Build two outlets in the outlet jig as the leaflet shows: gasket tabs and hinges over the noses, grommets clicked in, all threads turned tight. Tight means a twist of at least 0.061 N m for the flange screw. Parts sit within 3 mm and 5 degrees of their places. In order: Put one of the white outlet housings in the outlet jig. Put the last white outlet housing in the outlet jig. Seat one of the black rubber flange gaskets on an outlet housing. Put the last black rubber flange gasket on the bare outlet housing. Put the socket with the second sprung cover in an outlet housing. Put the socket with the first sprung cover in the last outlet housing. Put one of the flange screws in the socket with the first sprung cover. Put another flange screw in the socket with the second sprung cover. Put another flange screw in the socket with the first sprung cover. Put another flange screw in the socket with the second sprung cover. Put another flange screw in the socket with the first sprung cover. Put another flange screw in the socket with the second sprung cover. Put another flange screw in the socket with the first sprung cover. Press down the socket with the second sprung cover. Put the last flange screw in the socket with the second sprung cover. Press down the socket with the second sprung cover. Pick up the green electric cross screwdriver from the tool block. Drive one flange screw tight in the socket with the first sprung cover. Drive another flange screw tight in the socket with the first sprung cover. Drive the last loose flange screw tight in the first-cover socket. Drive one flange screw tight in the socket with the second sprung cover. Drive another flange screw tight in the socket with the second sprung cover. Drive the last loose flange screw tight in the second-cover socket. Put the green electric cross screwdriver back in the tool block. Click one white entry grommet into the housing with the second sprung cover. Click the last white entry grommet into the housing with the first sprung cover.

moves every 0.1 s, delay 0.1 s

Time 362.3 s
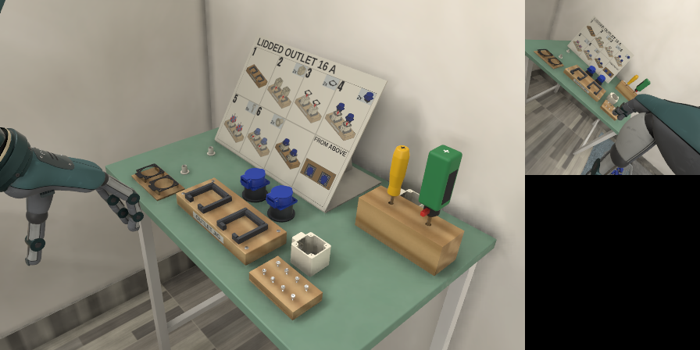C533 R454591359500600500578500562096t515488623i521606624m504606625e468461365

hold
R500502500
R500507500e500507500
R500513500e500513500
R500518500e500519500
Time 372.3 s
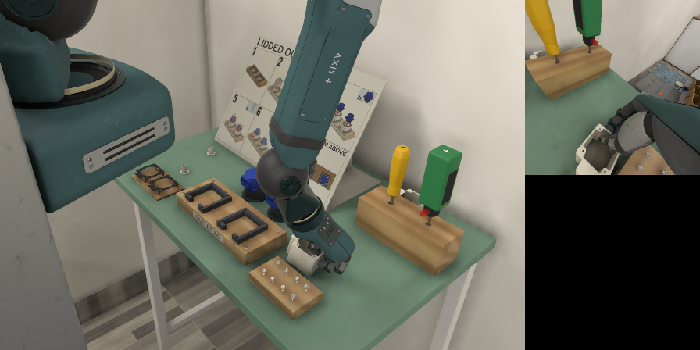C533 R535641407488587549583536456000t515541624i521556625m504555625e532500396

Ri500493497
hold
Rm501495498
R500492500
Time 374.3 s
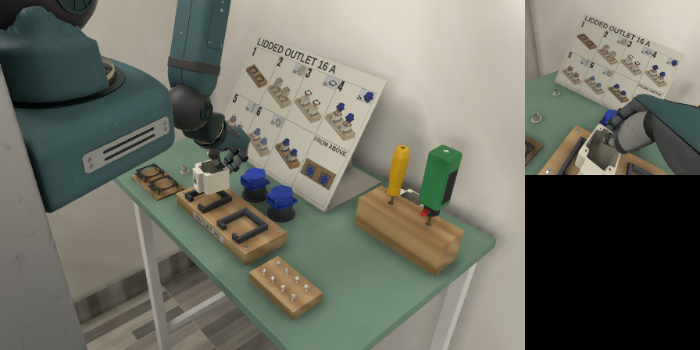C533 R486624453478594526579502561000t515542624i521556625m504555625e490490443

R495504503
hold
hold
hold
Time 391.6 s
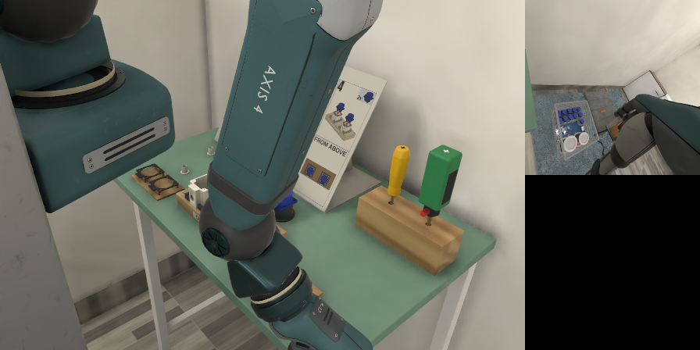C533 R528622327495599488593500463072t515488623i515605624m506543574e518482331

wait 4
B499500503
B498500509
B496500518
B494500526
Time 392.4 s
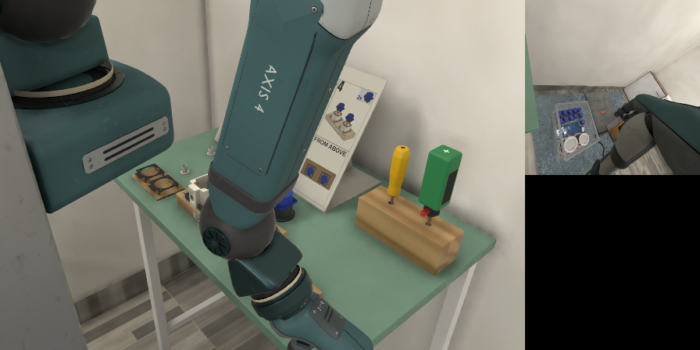C533 R528622328495599488593500465072t515488623i515605624m506543574e518482332

R500500500 B492500532
B491500539
B490500545
R500500501 B488499552
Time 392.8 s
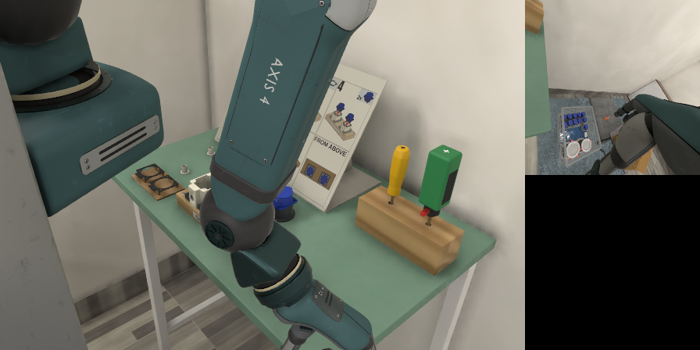C533 R529622334497599487597500475072t515488623i515605624m506543574e519483336

B486499558
B485499562
B485499566
B484499571
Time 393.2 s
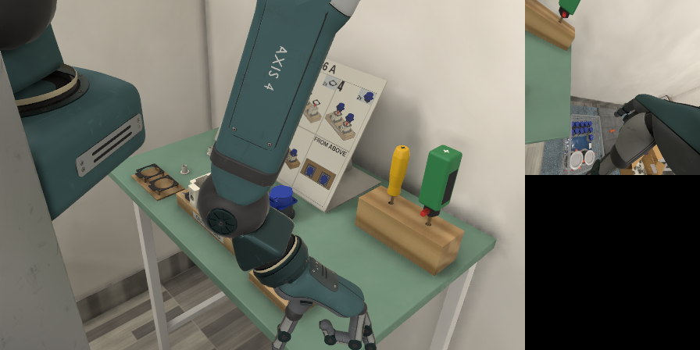C533 R529622345499599487600500493072t515488623i515605624m506543574e519483345

B483499575
B482499578
B481498580
B481498581
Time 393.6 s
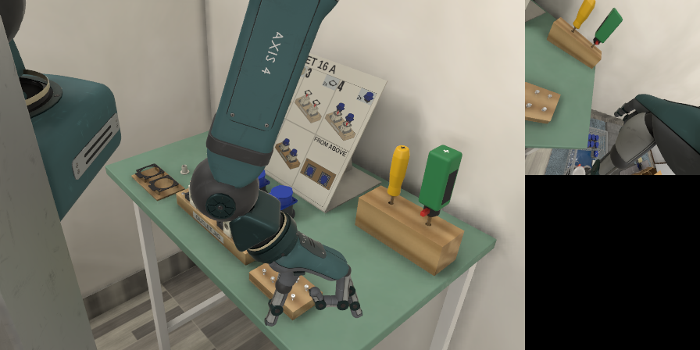C533 R526622359502599487599500517072t515488623i515605624m506543574e516483356

R500500501 B481498580
B481498580
B481498580
B482498579
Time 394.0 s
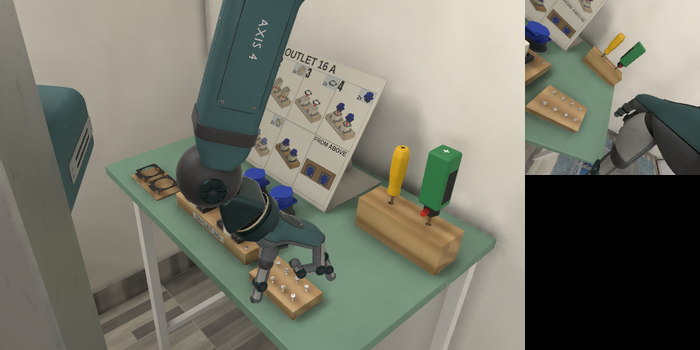C533 R520622372505599488591500541072t515488623i515605624m506543574e511483366

B482498577
B483498574
B484498571
B485499566
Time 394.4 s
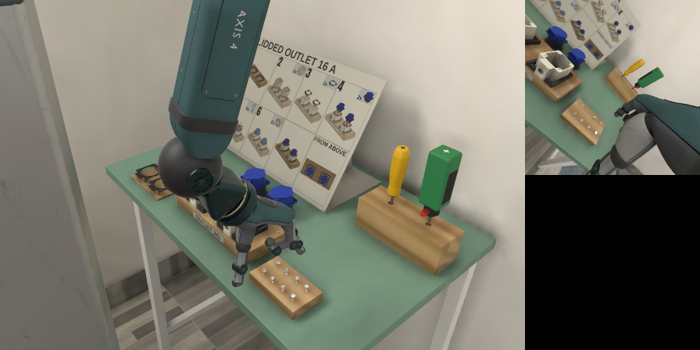C533 R511622382508599490579500561072t515488623i515605624m506543574e503483375

B485499561
B487499558
B488499552
R500500500 B490499546
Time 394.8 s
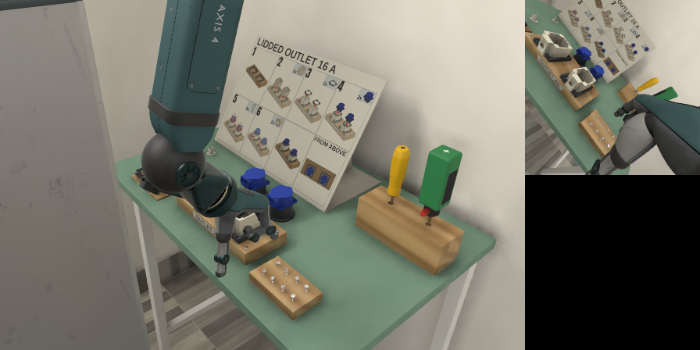C533 R503622389510599491566500575072t515488623i515605624m506543574e496483380

B491499539
B493499533
B495499525
B496499518
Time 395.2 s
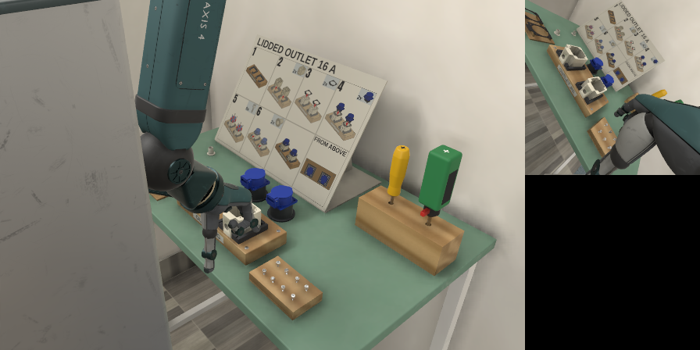C533 R497622392510599492558500582072t515488623i515605624m506543574e491483383

R500500501 B498499511
R501500500 B501499504
B506499500
B514499497
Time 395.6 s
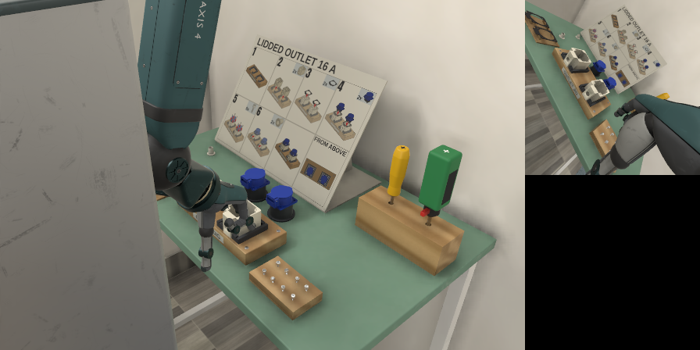C533 R496622393511599493556500583072t515488623i515605624m506543574e490483384

B522499496
B530499498
B537500498
B543500495
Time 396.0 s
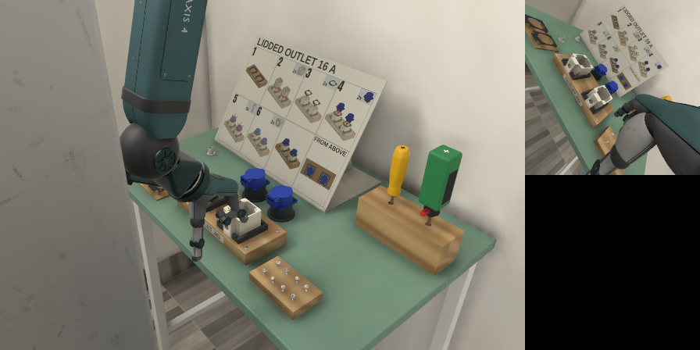C533 R491622399510599492558500581072t515488623i515605624m506543574e485483389

B550500491
B555500489
B560500487
B564500484
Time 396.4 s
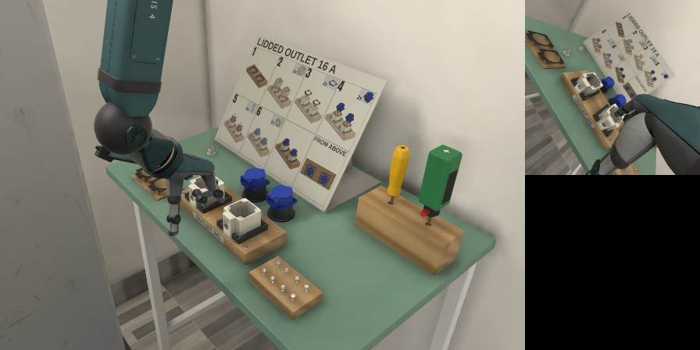C533 R479622415510599492561500579072t515488623i515605624m506543574e474483404

B566500483
B568500482
B570499481
B570499479
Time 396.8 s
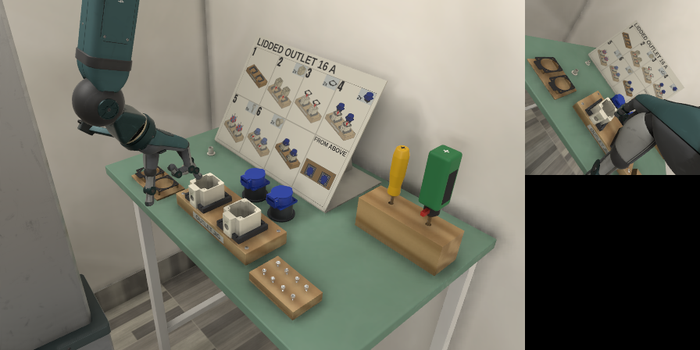C533 R465622435510599491566500575072t515488623i515605624m506543574e459483424

B568499481
B566500481
B564499481
B560499481
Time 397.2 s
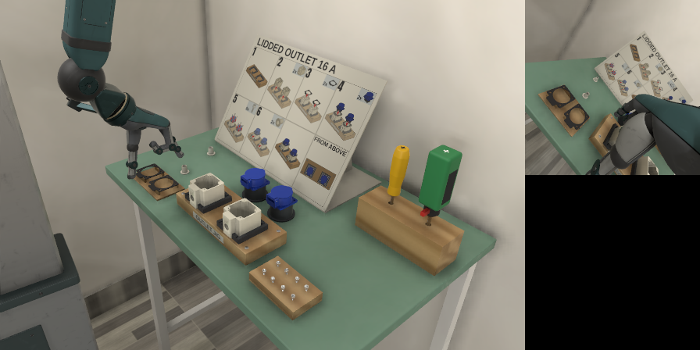C533 R452622457509599491570500571072t515488623i515605624m506543574e446483446

B556500484
B550500486
B544500485
B537500487
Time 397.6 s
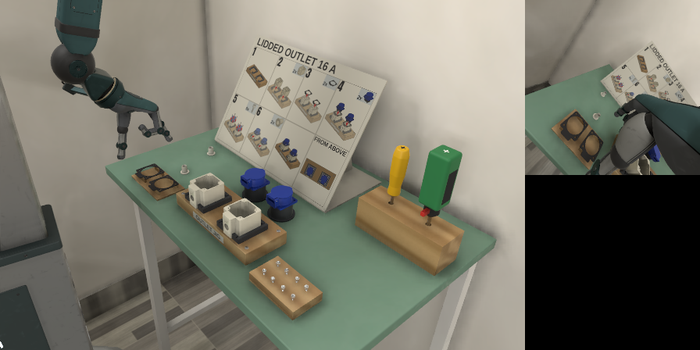C533 R443622474509599490574500568072t515488623i515605624m506543574e436483465

B530500490
B523500493
B515500495
hold
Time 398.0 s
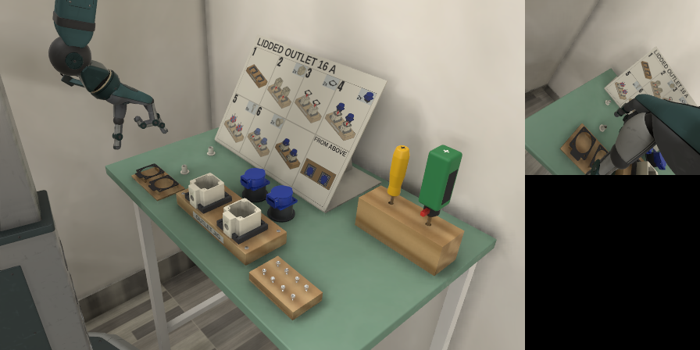C533 R439622483509599490575500566072t515488623i515605624m506543574e431483475

hold
hold
hold
hold
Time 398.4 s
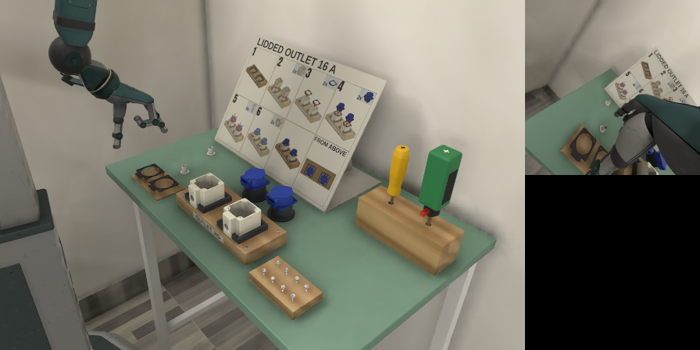C533 R439622483508599490575500566072t515488623i515605624m506543574e430483476

hold
hold
hold
hold
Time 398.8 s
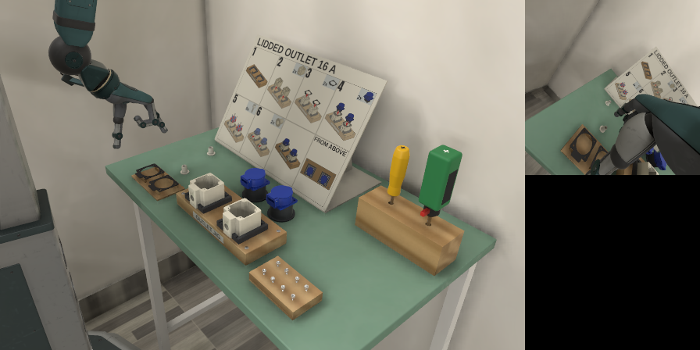C533 R439622483508599490576500566072t515488623i515605624m506543574e430483476

hold
hold
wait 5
R501512500t500510502i500490502
R502524499500501500500t500516502i500483502
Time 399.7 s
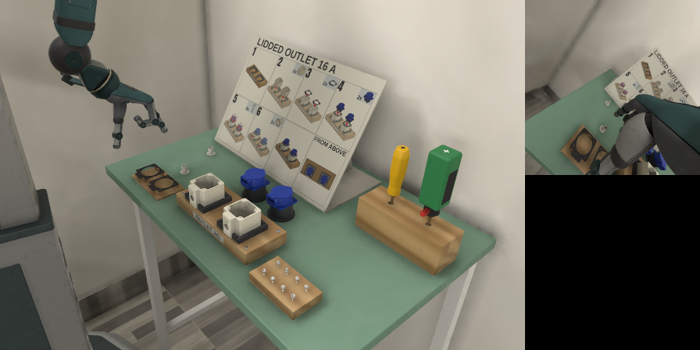C533 R439622483509599490576500566071t515488623i515605624m506543574e430483476

R503529499t500515501
R503529500t500504501i500497501
R502526499t500516500i500485500m500500498
R501521499500501500500t500502500i500497500m500501500
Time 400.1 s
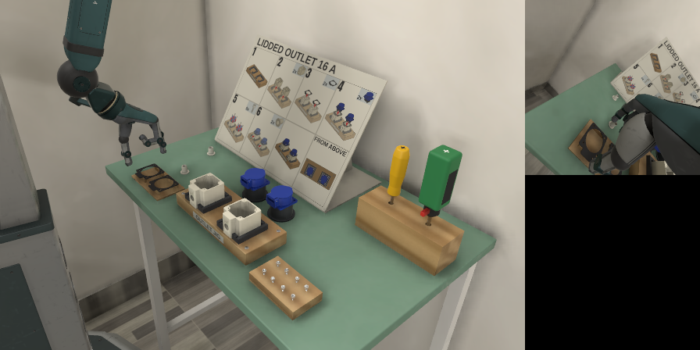C533 R440635483508599490576500565050t515502625i515591626m506543574e435495478

R501511500t501517499i501483499m500500498
R501503500t500495499i500507499m500500501
hold
hold
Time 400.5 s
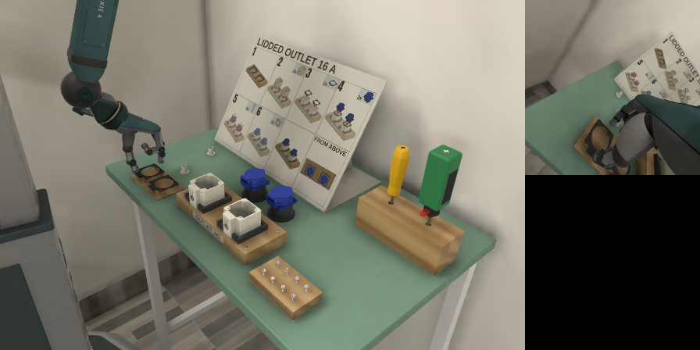C533 R440639483508599490577500564036t516512625i516582626m506543573e436501479

hold
R500505500
R499510500
R500511500
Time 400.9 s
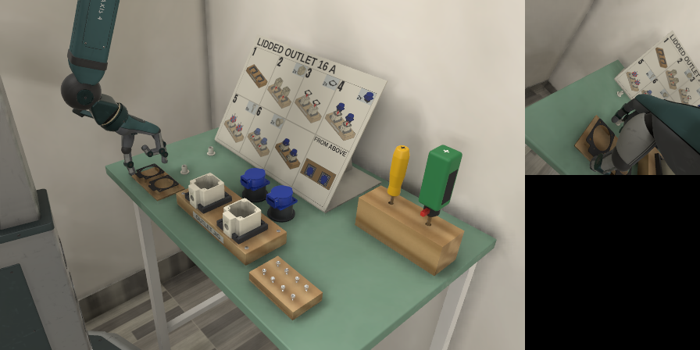C533 R440641483508599490577500564046t515505625i515589625m506543574e437502479

R500510500
hold
R500501500
hold
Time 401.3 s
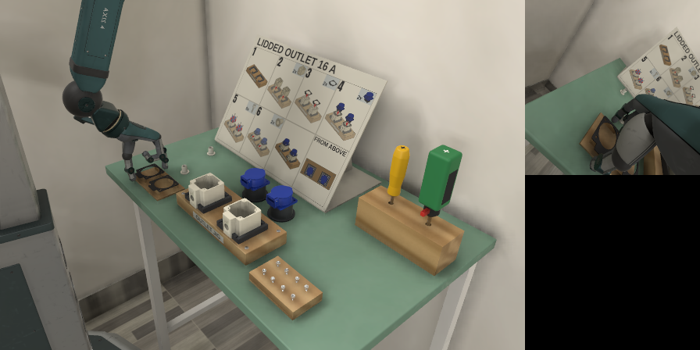C533 R440644483508599490577500564046t515505625i515589625m506543574e437506479

hold
Rt500504500i500495500
hold
Rt500504500i500495500
Rt500504500i500495500
hold
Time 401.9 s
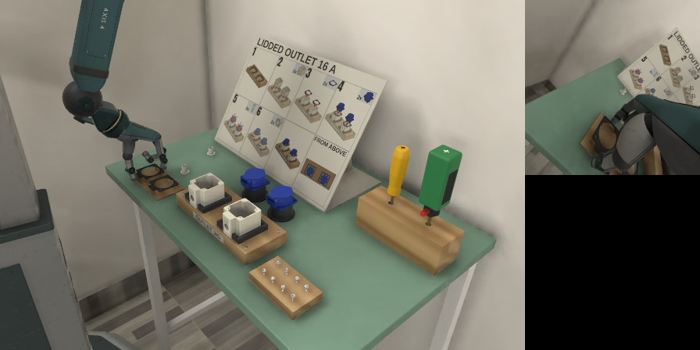C533 R440644483508599490577500564040t515509625i515584625m506543574e437506479

Rt500499500i499500500
Rt500499500i499500500
Rt499500500i500499500m500500499
Rt500501500
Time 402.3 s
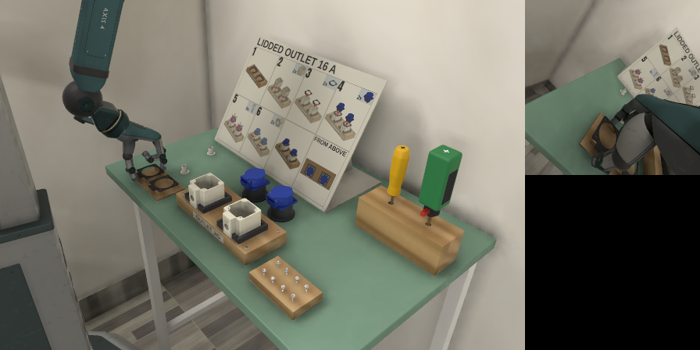C533 R440644483508599490577500564039t515509625i515582625m506543574e437506479

hold
Rm500500499
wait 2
R501492501
R504484502
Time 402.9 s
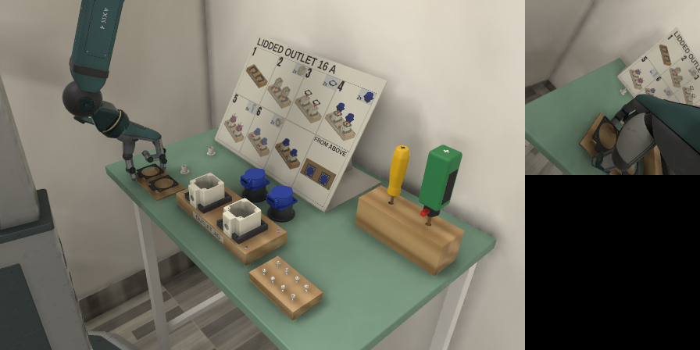C533 R440644483508599490577500564038t515510625i515582625m506543572e437506479

R512479506499500500500
R519477510499499501500i500499500
R523476512498499502500
R523477513
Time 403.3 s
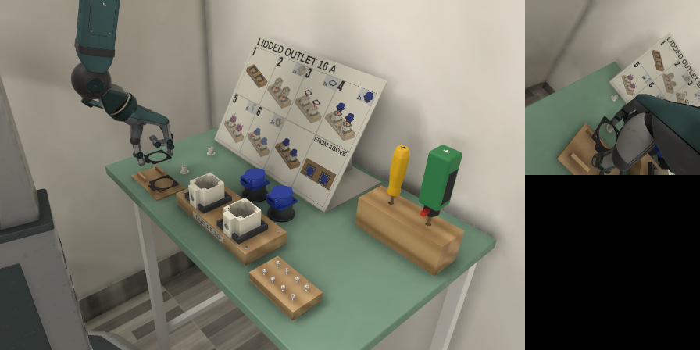C533 R446634486507599489576502565038t515510625i515581625m506543572e435496478

R521479511499500502500
R518482510i500499500
R514486508499500501500
R510490506
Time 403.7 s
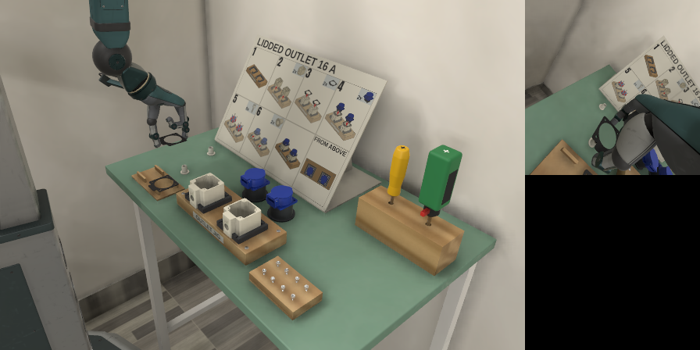C533 R455626491505599487576505565038t515510625i515581626m506543572e432484476

R506495503t500501500
R502498501500500500500
hold
Ri500499500
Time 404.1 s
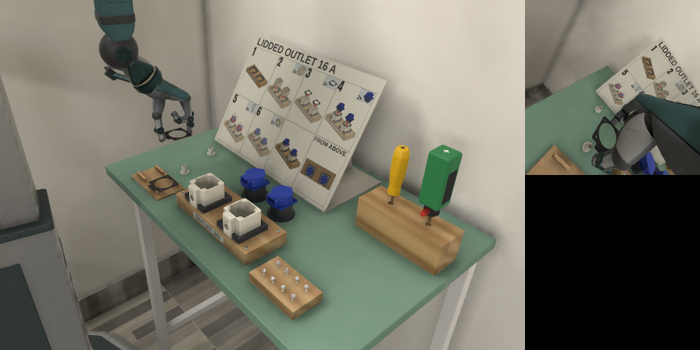C533 R457624492504599487576505565037t515510625i515581626m506543572e430482475

hold
Rt500501500
B497500500
Ri500499500 B486500500
B472500500
Rt500501500 B458500499
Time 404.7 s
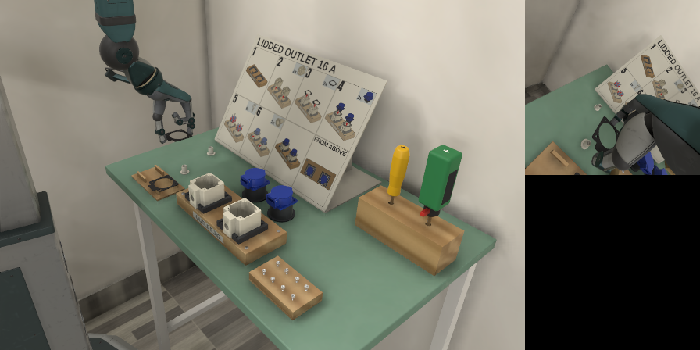C533 R458624489505599486576505565037t515510625i515581626m506543572e432482473

B449500498
Ri500499500 B444500498
B443500498
Rt500501500 B446500498
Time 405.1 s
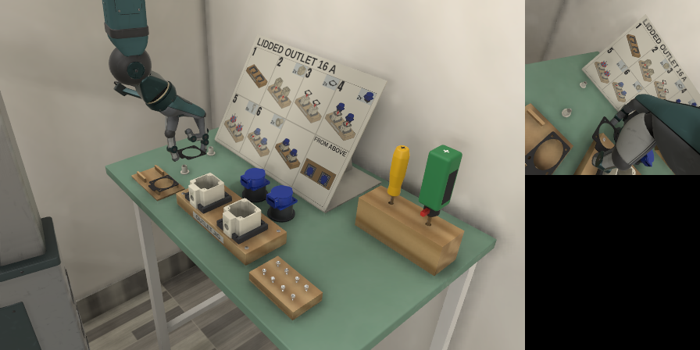C533 R470624468504599487576505565037t515510625i515580626m506543572e442482454

Ri500499500 B453500498
B464500499
Rt500502500 B478500499
Ri500499500
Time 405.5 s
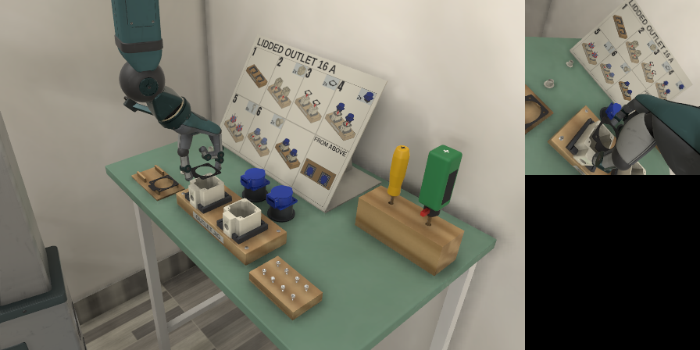C533 R479624451504599487576505564036t515511625i515580626m506543572e451482435

hold
hold
Ri500498500
hold
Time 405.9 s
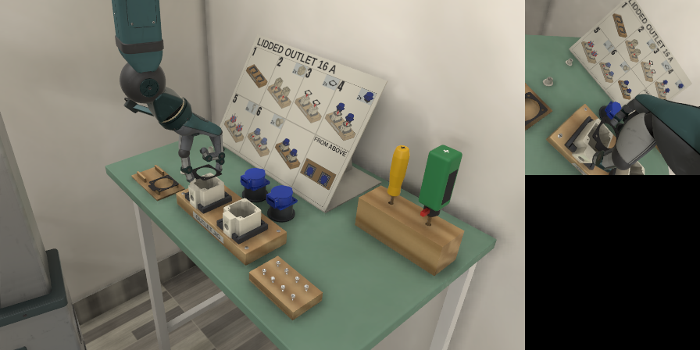C533 R479624451504599487576505564035t515512625i515580626m506543572e452482433

hold
Rt500502500
hold
hold
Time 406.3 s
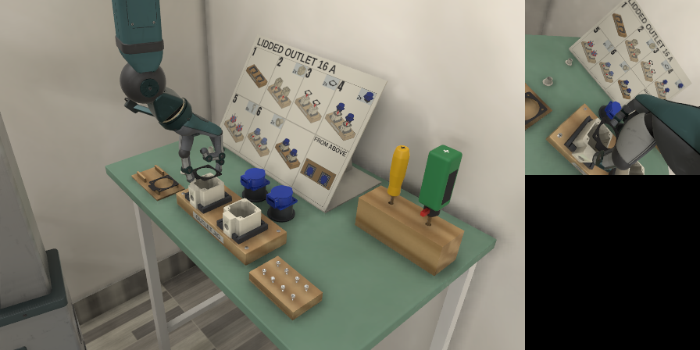C533 R479624450504599487576505564034t515512625i515579626m506543572e452482433

R500505501i500498500
R499510501
R499508501
hold
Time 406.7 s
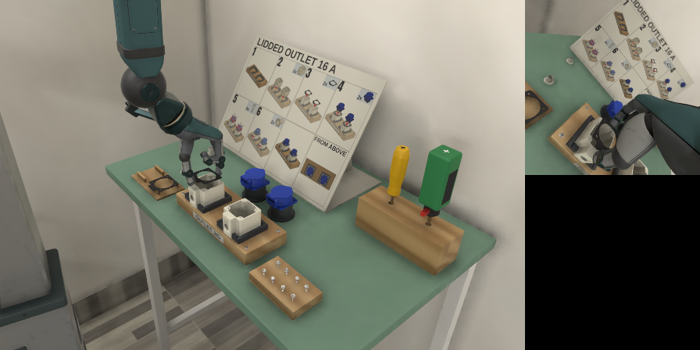C533 R479627451504599487576505564033t515513625i515578626m506543572e453484434

hold
hold
Ri500500499
R500501500t500499500i500501500
R500502500t500498500i500502500
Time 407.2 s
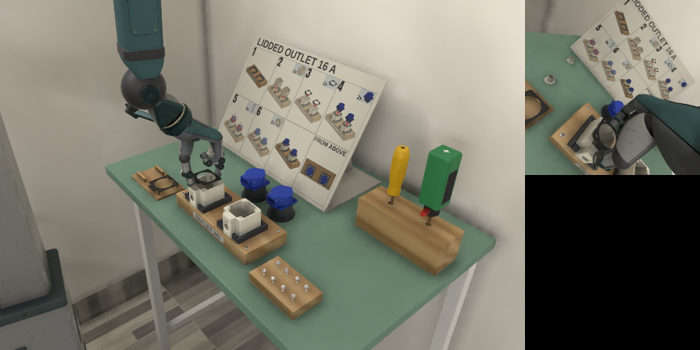C533 R479627451504599487576505564033t515513625i515577625m506543572e453485434

R500502500t500495500i500504500
R500502500t500491500i500510500
R500502500t500494500m500500501
hold
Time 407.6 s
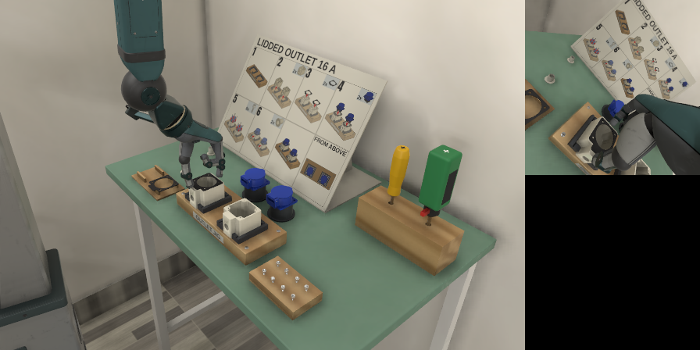C533 R479628451504599487576505564040t515508625i515582625m506543572e454485434

Rm500500502
Rm500500501
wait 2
R492493506501500500500
R482487512503500501500
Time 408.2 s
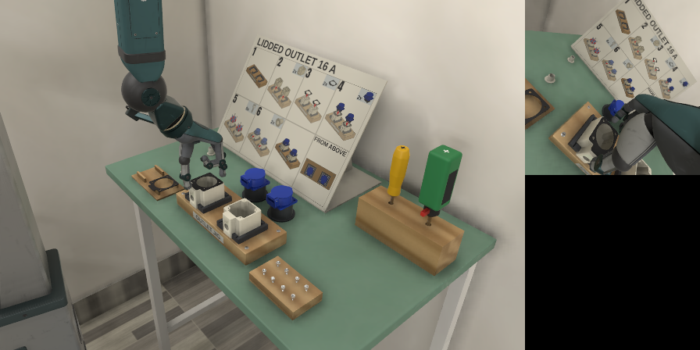C533 R479628451504599487576505564046t515505625i515588625m506543574e454486435

R469490522506501502500
R460497529509501503500
R457504532509501504500
R459511530509500505500
